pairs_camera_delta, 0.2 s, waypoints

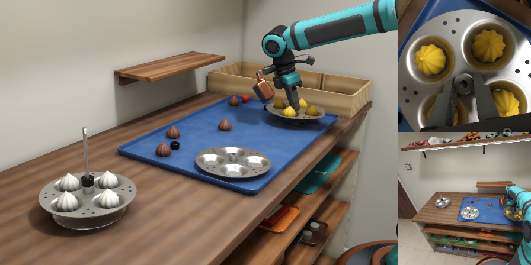R 319 -93 1480, 31 86 40, 22 35 -91, 24. Camera 492, 3 -93 -35

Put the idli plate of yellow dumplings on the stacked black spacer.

position x=+0 y=-16 z=-6 rotation rx=+0.3 ry=-0.2 rz=-0.3 grip=-6
